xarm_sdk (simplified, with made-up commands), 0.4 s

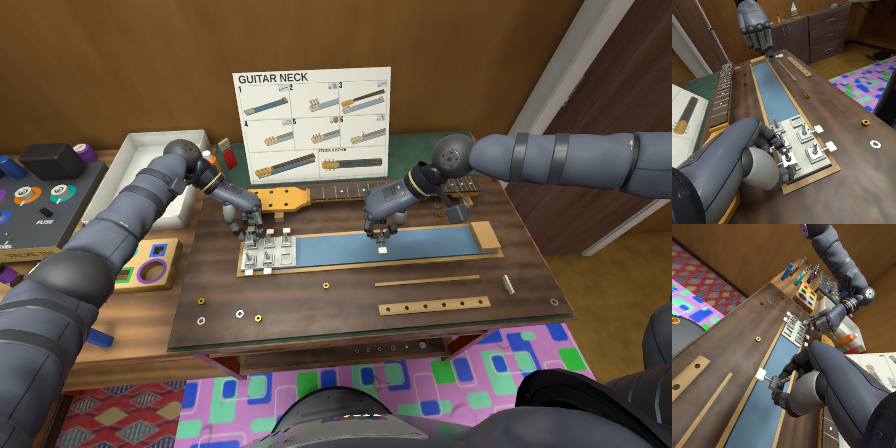R 453 -160 975, 0 0 -100, 8 100 0, 7, tips 15 31 124, 15 61 125, 7 45 63, -10 42 56, -22 41 51. L 534 135 915, -41 3 -91, 8 100 0, 7, tips 15 -32 124, 15 -63 125, 7 -44 64, -10 -42 57, -22 -42 52. Base. Head -9 54. Camera 123 -12 1494, 58 -9 -81, -16 -99 0
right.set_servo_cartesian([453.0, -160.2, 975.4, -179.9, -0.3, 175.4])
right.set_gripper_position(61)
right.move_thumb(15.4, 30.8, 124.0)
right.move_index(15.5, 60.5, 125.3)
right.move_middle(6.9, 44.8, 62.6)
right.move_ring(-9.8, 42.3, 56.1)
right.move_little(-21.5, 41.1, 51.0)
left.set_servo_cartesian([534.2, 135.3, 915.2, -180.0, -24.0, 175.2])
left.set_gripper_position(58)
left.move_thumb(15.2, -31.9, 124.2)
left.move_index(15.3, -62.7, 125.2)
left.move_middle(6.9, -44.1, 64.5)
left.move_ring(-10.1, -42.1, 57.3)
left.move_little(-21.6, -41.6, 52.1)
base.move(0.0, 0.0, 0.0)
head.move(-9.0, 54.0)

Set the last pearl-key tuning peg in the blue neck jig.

right.set_servo_cartesian([453.0, -160.2, 975.6, -179.9, -0.2, 175.4])
right.set_gripper_position(0)
right.move_thumb(16.6, 44.5, 120.0)
right.move_index(17.5, 47.5, 121.1)
right.move_ring(-9.9, 42.5, 56.0)
right.move_little(-21.1, 41.1, 50.9)
left.set_servo_cartesian([535.9, 133.4, 902.2, -180.0, -24.0, 176.9])
left.set_gripper_position(0)
left.move_thumb(16.0, -38.9, 122.4)
left.move_index(16.3, -55.7, 123.4)
left.move_middle(6.8, -44.6, 64.1)
left.move_ring(-10.2, -42.0, 57.3)
left.move_little(-21.5, -41.7, 51.9)
